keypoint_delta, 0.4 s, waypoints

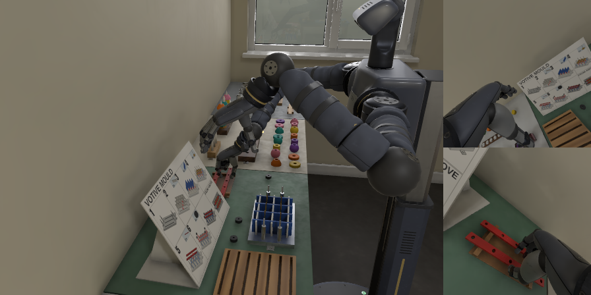R 13 763 1412, 0 100 0, -98 0 18, 15, tips 15 26 124, 15 68 125, 6 44 74, -10 40 66, -22 39 60. L 18 386 861, 0 100 0, 98 0 -17, 96, tips 15 12 123, 21 -106 124, 4 -106 125, -13 -107 122, -28 -104 102. Base. Camera 813, 0 41 91, 100 1 0

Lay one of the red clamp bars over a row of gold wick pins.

R501522501493500501506500498t500505500i500495500m500500500r499500500l500500501 L500500500 B500500500
